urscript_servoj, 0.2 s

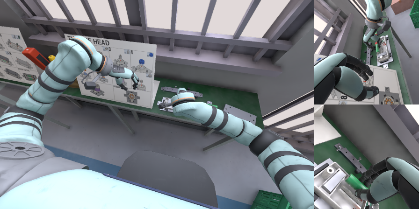R joints 51 21 -60 111 46 -121 116, 459 2 825, 12 -1 -99, 99 0 12, 13, tips 13 25 104, 20 50 106, 5 51 105. L joints 28 59 -6 130 110 -97 21, 402 214 943, 0 -1 -100, -50 86 -1, 23, tips 13 -22 104, 20 -57 105, 6 -57 105. Torso joints 218. Base. Head 14 52. Camera 144 20 1323, 47 15 -87, 24 -97 -4
servoj([0.8940, 0.3677, -1.0425, 1.9413, 0.7966, -2.1095, 2.0243]) # right
rq_move(214) # right
set_thumb([0.013, 0.025, 0.104]) # right
set_index([0.020, 0.050, 0.106]) # right
set_middle([0.005, 0.051, 0.105]) # right
servoj([0.4831, 1.0285, -0.1073, 2.2631, 1.9164, -1.6975, 0.3715]) # left
rq_move(184) # left
set_thumb([0.013, -0.022, 0.104]) # left
set_index([0.020, -0.057, 0.105]) # left
set_middle([0.006, -0.057, 0.105]) # left
set_torso([0.218])
set_base([0.000, 0.000, 0.0000])
set_head([0.2446, 0.9082])

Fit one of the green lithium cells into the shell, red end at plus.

servoj([0.8952, 0.3686, -1.0559, 1.9212, 0.7763, -2.0766, 2.0171]) # right
rq_move(255) # right
set_thumb([0.014, 0.033, 0.102]) # right
set_index([0.019, 0.045, 0.104]) # right
set_middle([0.005, 0.048, 0.104]) # right
set_base([0.000, 0.000, -0.0001])
